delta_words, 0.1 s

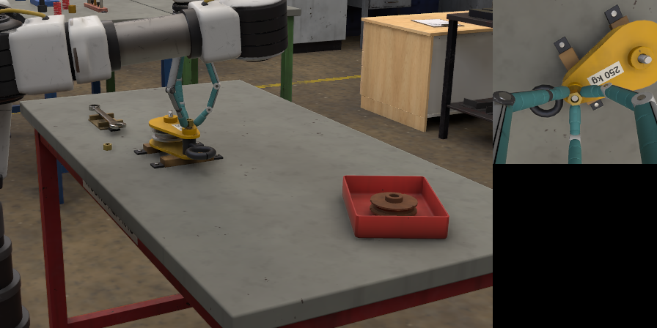R -112 422 1564, 0 100 0, 54 0 84, 17, tips 0 -14 200, 13 8 200, -13 8 200. Base. Camera 516, 0 31 95, 100 -1 0

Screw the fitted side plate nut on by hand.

R right 0 cw 1 close 17t500504500i497498500m505497500
